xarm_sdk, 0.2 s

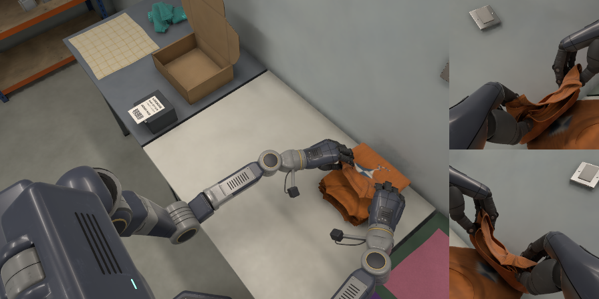R 706 -56 109, 62 40 -68, 59 34 73, 3, tips 18 43 123, 22 62 127, 4 60 126, -12 54 122, -28 54 109. L 704 62 111, 64 -37 -67, -60 30 -74, 3, tips 18 -44 123, 21 -63 127, 4 -61 126, -13 -54 122, -28 -55 109. Base. Camera 158 -199 1046, 27 48 -83, 80 -60 -8
right.set_servo_cartesian([706.2, -56.2, 109.0, 132.9, -1.5, 121.4])
right.set_gripper_position(24)
right.move_thumb(18.1, 43.1, 123.0)
right.move_index(21.7, 61.7, 126.5)
right.move_middle(3.6, 59.9, 126.2)
right.move_ring(-12.3, 54.1, 122.1)
right.move_little(-27.7, 54.4, 109.4)
left.set_servo_cartesian([704.5, 62.3, 111.3, -132.4, -1.8, -118.6])
left.set_gripper_position(26)
left.move_thumb(17.9, -44.0, 122.9)
left.move_index(21.3, -62.7, 127.0)
left.move_middle(4.0, -61.0, 125.9)
left.move_ring(-12.8, -54.1, 122.2)
left.move_little(-28.0, -55.0, 109.3)
base.move(0.0, 0.0, 0.0)

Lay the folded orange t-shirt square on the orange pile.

right.set_servo_cartesian([703.4, -57.0, 103.1, 132.2, -1.6, 121.5])
right.set_gripper_position(0)
right.move_thumb(17.9, 60.2, 115.5)
right.move_index(20.5, 46.1, 121.2)
right.move_middle(4.2, 52.2, 122.9)
right.move_ring(-12.9, 53.3, 122.0)
right.move_little(-27.6, 54.4, 109.4)
left.set_servo_cartesian([701.7, 62.5, 105.3, -132.0, -1.6, -118.6])
left.set_gripper_position(0)
left.move_thumb(18.0, -60.3, 116.1)
left.move_index(20.6, -45.2, 120.8)
left.move_middle(4.3, -54.8, 123.3)
left.move_ring(-12.6, -52.9, 121.8)
left.move_little(-28.0, -54.9, 109.3)
base.move(-0.1, 0.2, 0.0)
